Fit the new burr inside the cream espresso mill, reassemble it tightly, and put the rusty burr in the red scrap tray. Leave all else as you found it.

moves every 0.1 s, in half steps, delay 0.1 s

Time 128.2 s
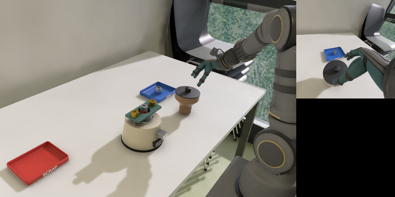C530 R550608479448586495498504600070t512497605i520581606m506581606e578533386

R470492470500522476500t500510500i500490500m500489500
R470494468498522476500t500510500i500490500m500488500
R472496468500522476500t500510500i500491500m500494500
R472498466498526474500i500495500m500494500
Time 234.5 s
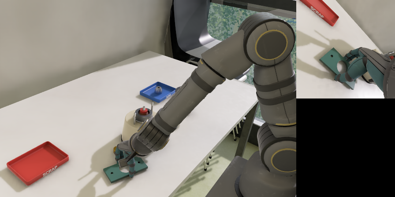C530 R491645399500600500446500584052t512505605i520570606m505570605e557537378

Rt500499500i500503500m500503500
Rt500496500i500507500m500508500
Rt500495500i500509500m500510500
Rt500496500i500510499m500510500
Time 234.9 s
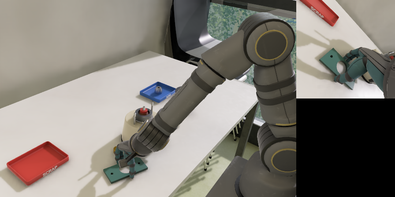C530 R491645399500600500446499584057t512503605i520572606m505573605e556537378

Rt500499500i500507499m500508500
Ri500501500
Rm500501500
Rt501507501i500495501m500495501
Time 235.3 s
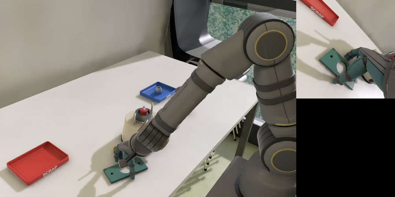C530 R491645399500600500446500584069t512499604i520581605m505581605e556537378

Rt501513501i500492501m500491500
Rt501518500i499491501m500489500
Rt501514500
R500500502t500507500i500497500m500496500
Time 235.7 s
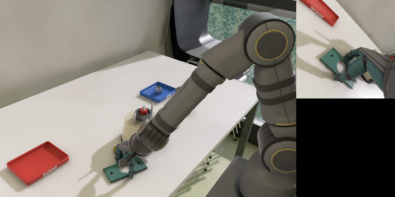C530 R491645399500600500446500584053t513508605i520574606m505573605e557537378

R500486502t500498499i500500499m501500500
R500466502t500496499i500502499m500501500
R502436504500496500500
R503414510500492500500t500495500i500504500m500505500
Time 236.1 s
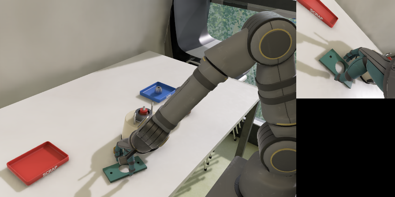C530 R491640399500600500445500584056t513505604i520575605m505574605e561535377

R506398523500488500500t500495500
R511390537500484500500
R518396559500480500500
R522408578500476500500
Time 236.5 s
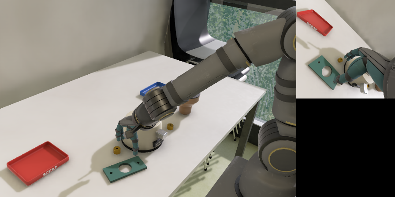C530 R492624403500600500439500580064t513501605i520578606m505578605e572532375

R527428596500474500500
R532444609500474500500
R534464615500476500500
R534476613502478500500
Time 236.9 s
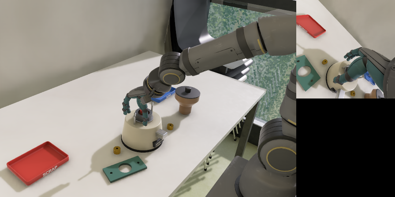C530 R497611420500600500428500570065t513501604i520578606m505578605e582531373

R527490592502482498500
R519496566502488498500
R511498539
R507500521500496500500
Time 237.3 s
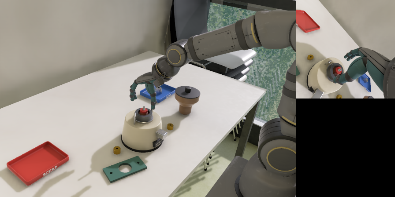C530 R502609436500600500422500562065t513501604i520578606m505578605e580531376

hold
hold
R500500502
hold
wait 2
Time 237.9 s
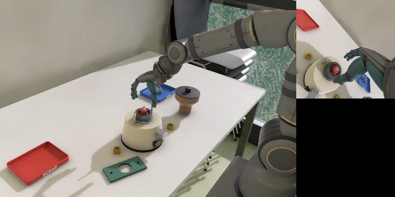C530 R502609437500600500421500561065t513501604i520578606m505578605e580532377

R500516500
R500530500
R500546500
R500550502t500503500i500498500m500497500
R500550502t500502500i501500500m500499500
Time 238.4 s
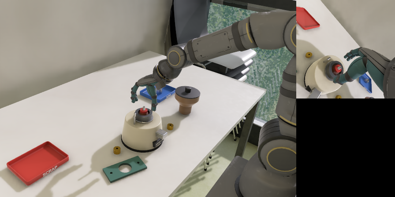C530 R502614437500600500421500561065t513501604i520578606m505578605e577532378

R500544502t500509500i500497500m500496500
R500530502t500502500i500497500m500498500
Rt500507500m500496500
Rt500499500m500499500
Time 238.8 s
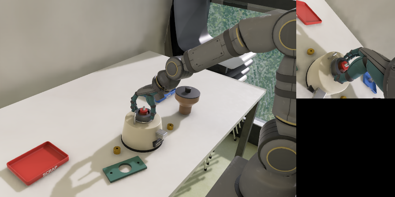C530 R502622437500600500421500561057t513505605i520575606m505575605e574532379

Ri500498500m500497500
Ri500496500m500495500
Ri500496500
Ri500496500m500495500
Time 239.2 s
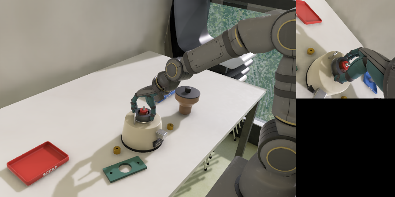C530 R502622437500600500421500561053t513504605i520571606m505570605e574532379

Ri500496500m500501500
Ri500496500m500501500
Rt500502500i500500499m500499500
Rt500509500i500497500m500495500
Rt501517499i499494499m500491498
Rt501521498i499490499m500490498
R500498500
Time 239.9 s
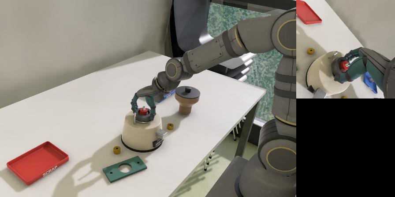C530 R502622437500600500421500561051t513506605i520570605m505569605e574532379

R500488500t501521498i499489499m500489498
R500478500
R500466502
R500462502i499490499
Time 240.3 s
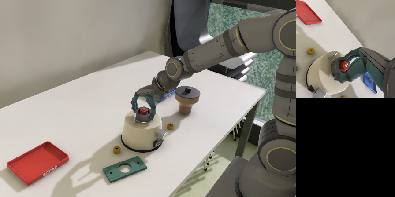C530 R502620437500600500421500561049t513506605i520569605m505568605e575532379

R500462502
R500464502
R500476502
hold
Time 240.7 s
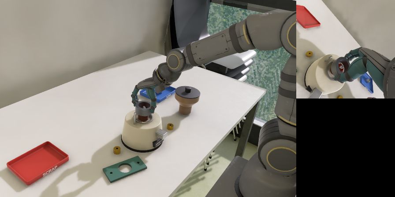C530 R502613437500600500421500561049t513506605i520569605m505568605e578532377

R500496500
hold
hold
R492480501500504500500
R478464502500512500500
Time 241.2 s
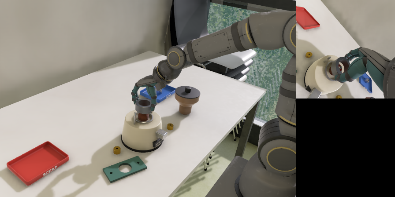C530 R502613437500600500421500561049t513506605i520569605m505568605e578532377

R442460504500532500500
R405474505500550500500
R379498505500562500500
R377524505502564500500e373538515
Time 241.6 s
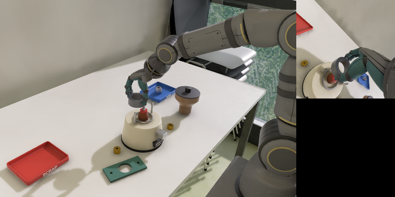C530 R491607437501600500435501576049t513506605i520569605m505568605e569533380

R399562505502556502500
R428594503502544502500
R460620503502528502500
R484628503500516500500
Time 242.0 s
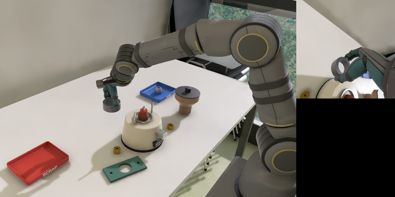C530 R475616438500600500460500592049t513506605i520569605m505568605e552540381

R498618502500508500500
R504596502500506500500
R502568500
R502544500t501516499i499493500m500492499
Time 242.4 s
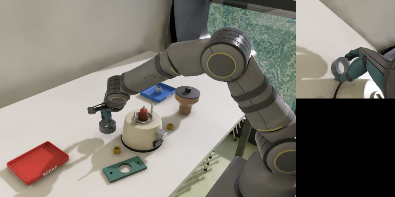C530 R473639438501600500468500595049t513506605i520569605m505568605e539549380

R502522500t500505500i500497500m500497500
Rt500499500i500501500m500501500
Rt500499500i500501500
Rt500498500i500502500m500502500
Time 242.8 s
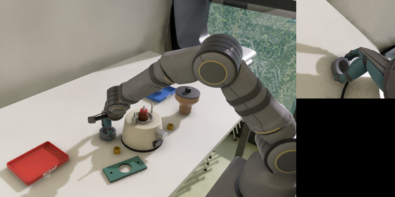C530 R473643438501600500468500595054t513504605i520571605m505570605e537550380

Rt500498500i500502500m500502500
Rt500495500i500507500m500508500
Rt500495500i500508500m500508500
Rt500497500i500506500
hold
Rt500501500
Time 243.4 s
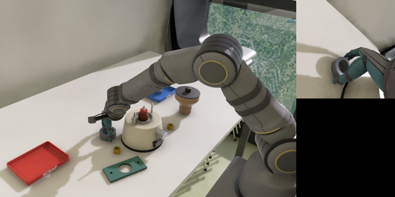C530 R473643438501600500468500595066t513500605i520578605m505578605e537550380

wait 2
R500484502
R500466502
R500446502500496502500
R502432500500492500500
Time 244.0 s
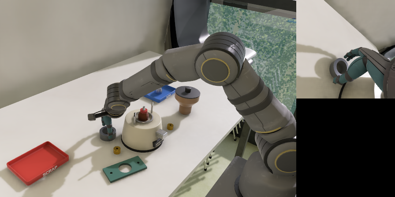C530 R473640438500600500468500595066t513500605i520578605m505578605e538549380

R502414500500486500500
R506398500500478500500
R520390501498468500500
R542394499498462500500t500503500i500498500m500497500
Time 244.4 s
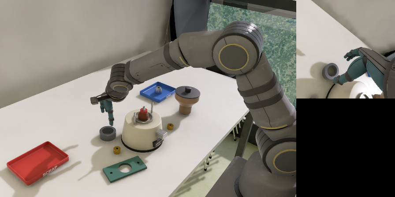C530 R474622438500600501456500590066t513500605i520578605m505578605e550541381

R570416497500456500500t500508500i500492500m500492500
R592440497500452500500t500512500i500488500m500488500
R607468496500452500500t500511500i500488500m500488500
R607486496500456500500t500511500i500490500m500495500
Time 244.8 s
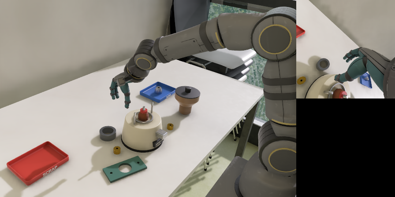C530 R489609437500600500433499574045t513510605i520568605m505568605e569533380

R586496498500468500500t500503500i500495500m500495500
R558500500500478498500t500503500i500497500m500496500
R532500500498488498500t500499500m500498500
R518502499498492498500t500507499i499495499m500496499
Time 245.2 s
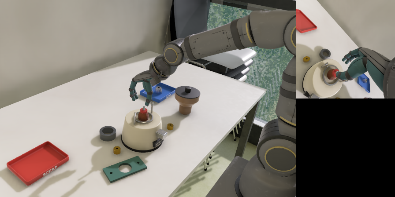C530 R500609437499600501423499563036t513514605i520563605m505563605e578532377

R510500501t500501500i500499500m500499500
R506500500t500508499i500496499m500496499
Rt500499500i500502500m500501500
hold
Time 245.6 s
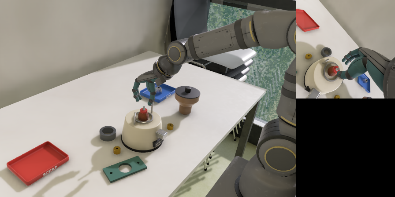C530 R502609436500600500421500561027t513519604i520559605m505560605e580532376

R500500502
hold
hold
R500518502
R500538502
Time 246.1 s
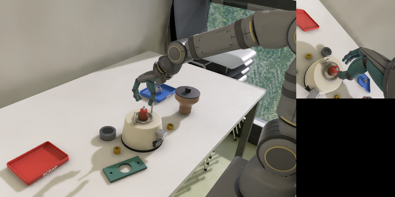C530 R502609437500600500421500561032t513517604i520562605m505562605e580532376

R500556502
R500562502
R500556502
R500544502
